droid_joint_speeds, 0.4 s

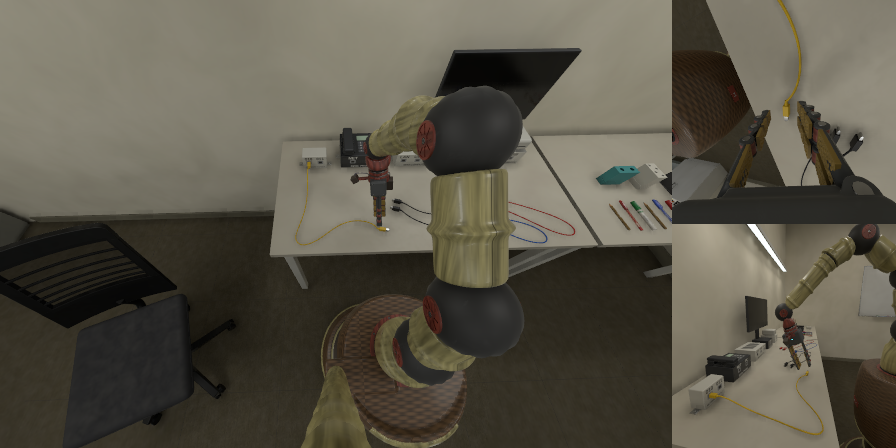R joints -5 12 32 95 -7 62 109, 472 10 72, -35 -13 -93, 93 -19 -32, 44. Torso joints 82. Base. Camera 42 190 805, 48 -2 -88, -3 -100 0

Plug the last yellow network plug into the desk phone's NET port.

[0.10, 0.10, 0.05, -0.03, 0.11, -0.06, 0.24, 0.77, 0.000, 0.000, 0.000, 0.000]
